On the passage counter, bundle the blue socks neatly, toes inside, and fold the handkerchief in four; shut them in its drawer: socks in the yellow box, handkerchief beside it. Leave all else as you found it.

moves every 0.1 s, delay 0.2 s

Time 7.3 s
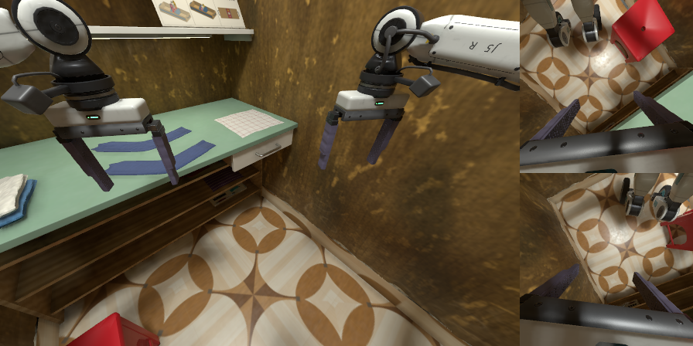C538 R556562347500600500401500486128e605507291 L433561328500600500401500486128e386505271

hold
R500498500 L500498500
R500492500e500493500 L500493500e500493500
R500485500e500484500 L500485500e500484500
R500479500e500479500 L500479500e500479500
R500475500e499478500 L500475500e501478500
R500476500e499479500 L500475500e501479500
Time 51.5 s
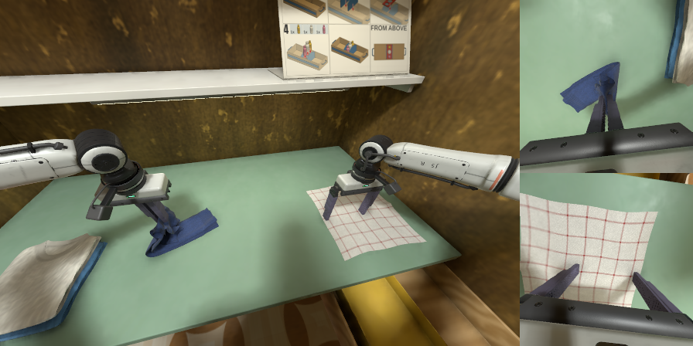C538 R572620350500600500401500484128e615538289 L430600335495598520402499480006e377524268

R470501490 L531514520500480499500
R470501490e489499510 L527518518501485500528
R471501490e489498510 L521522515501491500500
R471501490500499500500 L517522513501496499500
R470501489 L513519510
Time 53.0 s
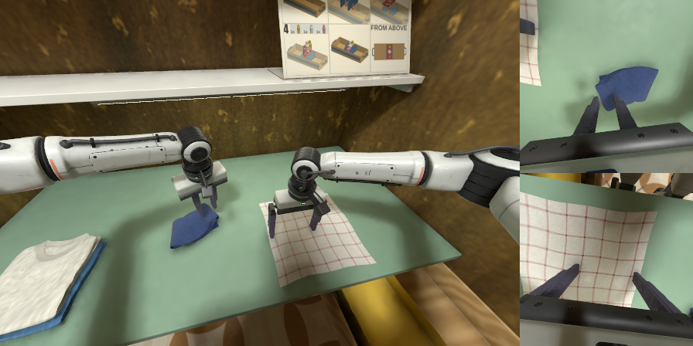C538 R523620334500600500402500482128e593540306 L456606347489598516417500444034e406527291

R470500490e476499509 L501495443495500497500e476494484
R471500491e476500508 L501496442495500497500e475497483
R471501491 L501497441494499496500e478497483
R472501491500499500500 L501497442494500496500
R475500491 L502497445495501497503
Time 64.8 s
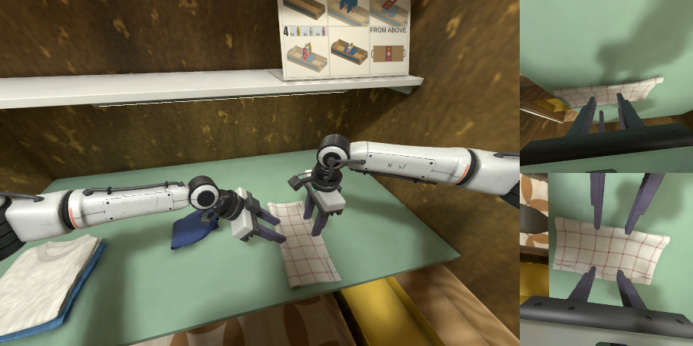C538 R537613334500600500483500599050e604537299 L515612330569572510484502599050e402546289

hold
L500500500
hold
R499500500500501500500
R498505499 L498504499e501498501
R497510498 L496509498
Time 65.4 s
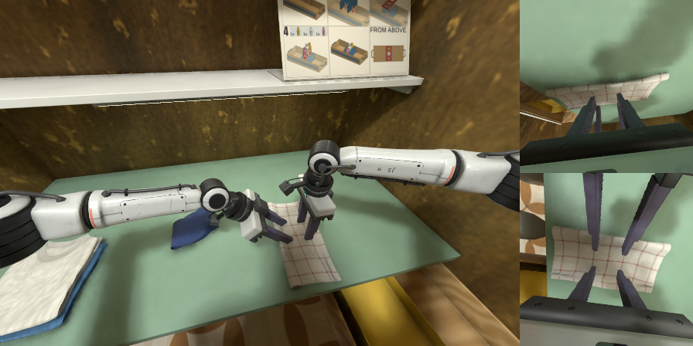C538 R534615333500600500484500599050e601538301 L519613331569572511484501599050e407548291

R497513498 L496512498501501500500
R498513499500501501500 L497513498
R499510499 L499511499
R500507500 L500507500
R500504500 L500504500
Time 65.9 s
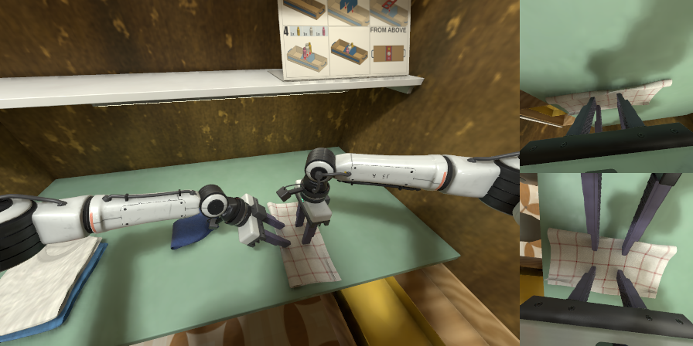C538 R532620332500600500485500599050e600540301 L518618330569572511485500599050e407549290

hold
hold
R500502500500500500490 L499503500500500501490
R500502500500500500490 L500503501500500501490
R500503500500500500490 L500503501500500501490
R500503500500500500496
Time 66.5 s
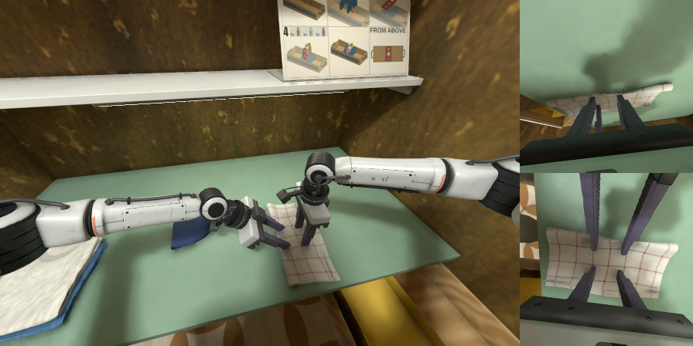C538 R532621332500600500485500599050e600541302 L518619330569572511485500599050e407550290

L500503500500499501490
hold
hold
hold
R500502500500500500490 L500503500500500500490
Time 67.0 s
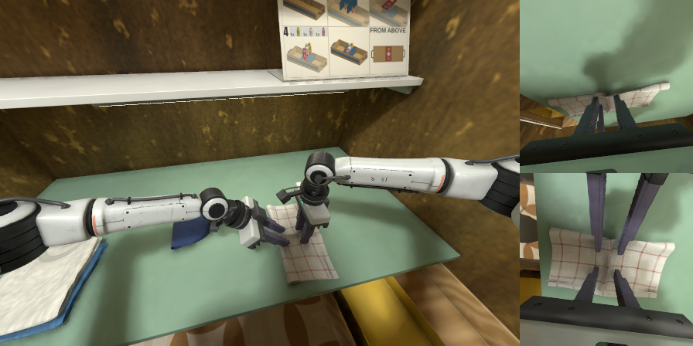C538 R532621332500600500486500599036e600541302 L518619330569572511484500599035e407550290

R500502500500500500490 L500503501500500500490
R500503500500500500490 L501503501500500501490
R500503500500499500490 L501503500499500501490
R500502500500499500490 L501503500499500501492
L501503500500500500492
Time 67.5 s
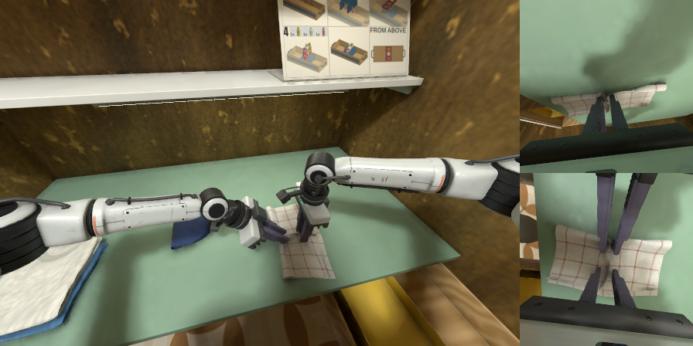C538 R532621332500600500486500599027e600541302 L518619330569572511484499599015e407550291

L501503500
R500503500500500500491
R501503500499500500491
R501503500499500500491
hold
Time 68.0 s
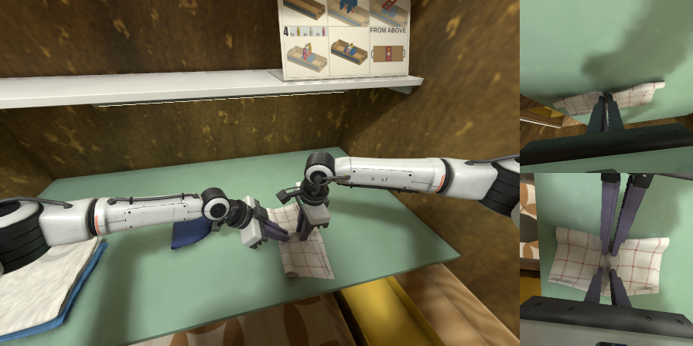C538 R532621332500600500485500599017e600541302 L519619330569572511484499599007e408550291

R500503500500500500495
hold
hold
hold
R501503500
hold
